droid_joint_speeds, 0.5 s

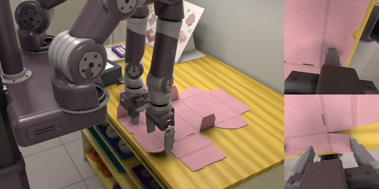R joints -11 42 35 114 -11 -14 21, 324 -128 56, 6 6 -100, 2 -100 -6, 94. L joints -27 53 30 102 1 -4 -64, 328 52 15, 0 0 -100, -100 0 0, 0. Torso joints 785. Base. Camera -152 -862 737, 42 75 -51, 87 -49 -1

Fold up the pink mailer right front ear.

[0.06, 0.07, 0.04, -0.06, 0.02, -0.04, -0.08, 0.00, 0.00, 0.00, 0.00, 0.00, 0.00, 0.00, 0.00, 1.00, 0.000, 0.000, 0.000, 0.000]
